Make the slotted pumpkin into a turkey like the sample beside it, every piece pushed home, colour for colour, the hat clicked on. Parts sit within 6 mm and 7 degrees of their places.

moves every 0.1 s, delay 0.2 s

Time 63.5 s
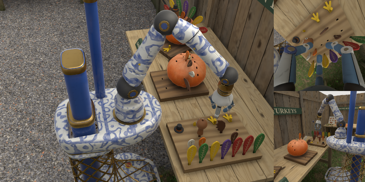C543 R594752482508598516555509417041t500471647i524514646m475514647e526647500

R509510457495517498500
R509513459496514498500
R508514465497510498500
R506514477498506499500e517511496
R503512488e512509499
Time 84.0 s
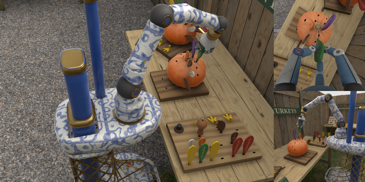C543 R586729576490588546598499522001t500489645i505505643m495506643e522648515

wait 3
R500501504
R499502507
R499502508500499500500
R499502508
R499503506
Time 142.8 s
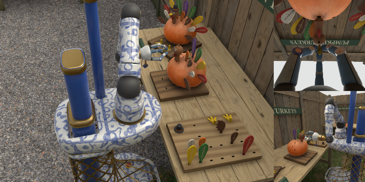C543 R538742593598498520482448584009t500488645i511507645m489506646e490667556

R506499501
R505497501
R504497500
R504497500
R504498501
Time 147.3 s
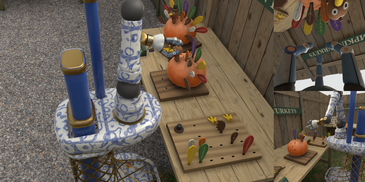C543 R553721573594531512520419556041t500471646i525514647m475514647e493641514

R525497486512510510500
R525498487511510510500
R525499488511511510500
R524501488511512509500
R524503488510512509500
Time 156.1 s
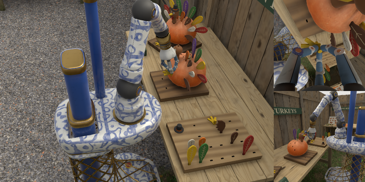C543 R544758570529595492582471451008t500488645i510506646m489506645e504644520

R480522541498484499500
R489527540498486500500
R501532536498489500500
R511534531498492500500
R515531522499494500500
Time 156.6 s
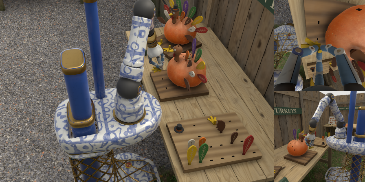C543 R531770593533594496592467480008t500488645i510506646m489506645e506653538

R515526514
R510518507501499500500
R505511502
R502504500
R501501500
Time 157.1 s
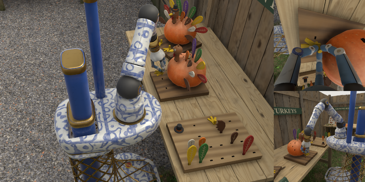C543 R537785604533594497594467489008t500488645i510506646m489506645e511666551

hold
hold
R500500499
hold
hold
hold
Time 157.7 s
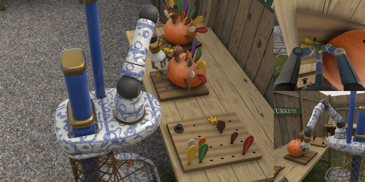C543 R537786604533594497594467489008t500488645i510506646m489506645e511667552

R500506500499499500500
R500512500
R501511500
R500508500
R500506500
R500506500
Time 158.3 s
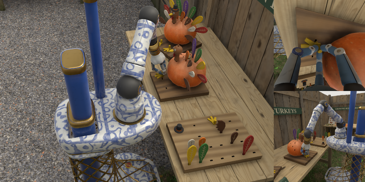C543 R538791604533594497594467490008t500488645i510506646m489506645e511669554

R500506499
R500504499
R500502500
hold
hold
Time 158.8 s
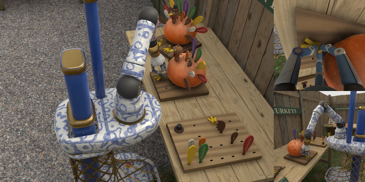C543 R538794604533594497594467490008t500488645i510506646m489506645e511671556

hold
hold
R500506500
R500511500
R500508500
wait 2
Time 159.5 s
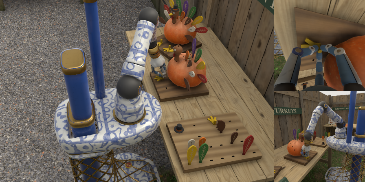C543 R538796604533594497594467490008t500488645i510506646m489506645e511673557

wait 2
Rt500510495i486492492m514493492
R500501500t500501500i499500500m501500500
Rt500499500i501500500m499500500
Rt500499500i501500500m499500500
Rt500498499i501500499m499500499
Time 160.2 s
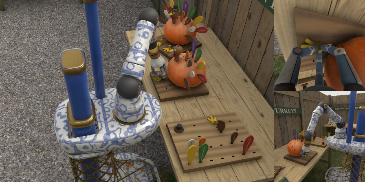C543 R537797604533594497594467490010t500487646i511507646m488507646e511673557

R501499500t500497499i502501499m499501499
R500491500t500490500i509505500m492505500
R497481499500500501500t500486501i512507500m488507500
R492472492501500502500i510506501m490506501
R488466483502500503500e501470472
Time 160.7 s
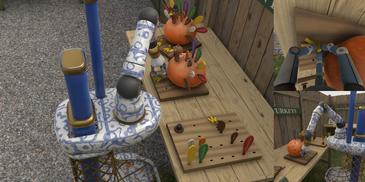C543 R537794604533594497594467490023t500480645i517509646m483510646e511672557

R488462474502500505500
R492460468503501507500
R499463462503505508500
R506467458502509508500t500500501
R515473457500513508500
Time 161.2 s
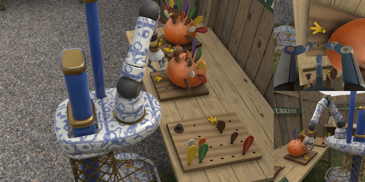C543 R532775592525597502596476488041t500471646i524514646m475514646e511656539

R522478456499515507500
R526484456498517506500
R529488456497518505500
R532492457496517503500
R534495457495517502500
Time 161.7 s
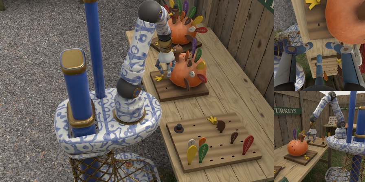C543 R542763568513599497592487462041t500471647i524514647m475514646e510645517

R534497458495517501500
R534499459495517499500
R535501459494516498500
R536503460493516497500
R536506462493515495500
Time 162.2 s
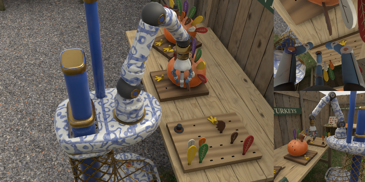C543 R561761544508599487576485436041t500471647i524514647m475514646e513644510

R537508463493514494500
R538512466494512493500
R540517469494510492500
R540523475494507491500
R538529482495503491500
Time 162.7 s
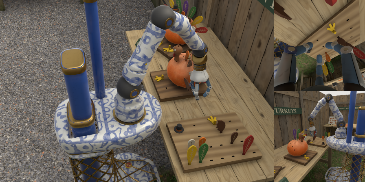C543 R581765523511596473554472421041t500471647i524514647m475514646e523647511

R533534489496500493500
R526534494497499494500e526525516
R516527496e518519512
R508519497e511513509
R504513498e507509506
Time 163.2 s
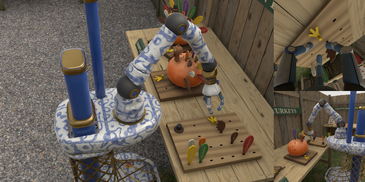C543 R599782515520592465546460421041t500471647i524514647m475514646e538659519

R503509499500500499500e505506504
R501505500e502503502
Re500501501
R500500500
hold
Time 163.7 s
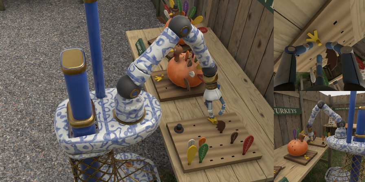C543 R601787514521591465546459421041t500471647i524514647m475514646e542664522

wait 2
R502510497t500506500i495497500m505497500
R504520493t500512500i490495500m509495500
R505521492t500513500i490494500m510494500
R503516493t500512500i489494500m511494500
R501509496t500506500i495497500m505497500
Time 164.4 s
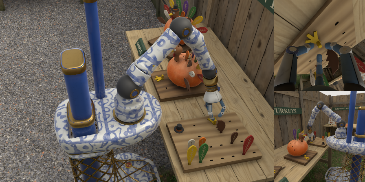C543 R602792512521591465546459421031t500477647i521512647m479512647e545667523

Rt500504500i495497500m505497500
Rt500503498i496498497m504498497
Rt500508496i490494494m510494494
Rt500510494i488493492m513493492
R500499499t500511494i487493492m513492492
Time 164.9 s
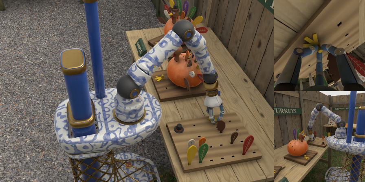C543 R603796511521591465546460421012t500487647i512507647m487507647e547670524

R500495499t500513493i484491490m516491490
R500491500t500514492i482490488m519489488
R500485500t500515492i481489487m520489487
R500480500
R500480500t500515492i480489487m521488486
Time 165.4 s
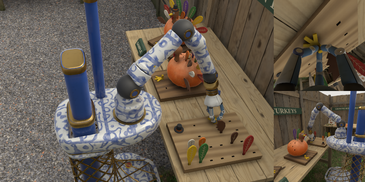C543 R603794511521591466546460421009t500489646i511506646m488507646e546669523

R500483500t500516491
R501490500
Rt500515491
R500500500
hold
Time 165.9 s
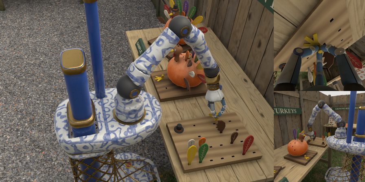C543 R603785511521591465546459421008t500489646i511506645m488507646e542663520

hold
hold
R498490501
R494480502
R484474506
R475471511e473477492
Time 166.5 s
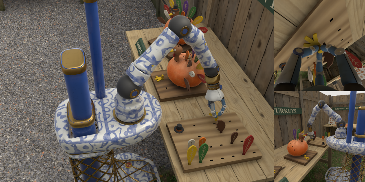C543 R603785511521591465546459421008t500489646i511506645m488507646e541662520

R466472516499500500500e469477493
R461476520499499500500
R461482523500494502500
R464487523501488504500
R468492522501485505500
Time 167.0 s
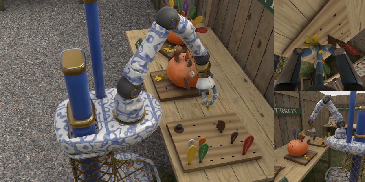C543 R588769518523591465546459422008t500489646i511506645m488507646e526651516

R472495521502483506500
R475497521502483505500i479489486m522488485
R477499520501483504500
R479501520501482504500
R481501519502482504500
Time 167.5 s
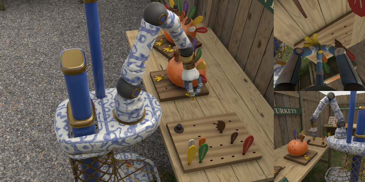C543 R572765529524593473567464435008t500489646i511506645m488507646e515645513

R482502519502482503500
R483503520501483503500
R484503520501483502500
R484504520501482502500
R485505520501482502500
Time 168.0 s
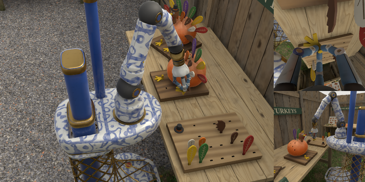C543 R560766541526595484588470464008t500489646i511506645m488507646e510643512

R486506520501482501500
R487507521502482501500
R487508521501483500500
R488509522501483500500
R488510523501482500500
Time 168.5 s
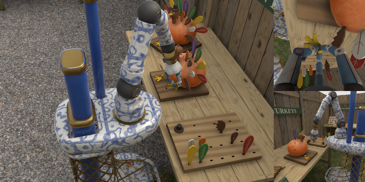C543 R553768552528596494596472492008t500489646i511506645m488507646e509644515

R489511523501482499500
R490512525501482499500
R490515527501482498500
R491517528501483498500
R492520528501486498500
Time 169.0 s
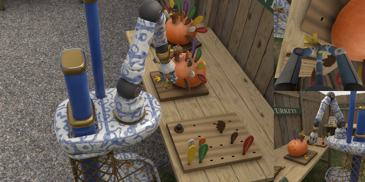C543 R546775566529596505592471527008t500489646i511506645m488507646e511647522

R495521526501489499500
R497517518501494499500
R499512509
R499506503
R500502502
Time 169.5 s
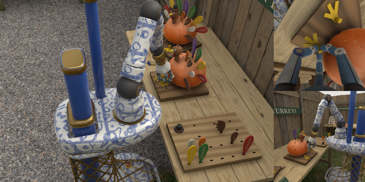C543 R542785581530595513582468547008t500489646i511506645m488507646e512654536

Re504501499
Ri479490486
R500500499500499500500
hold
hold
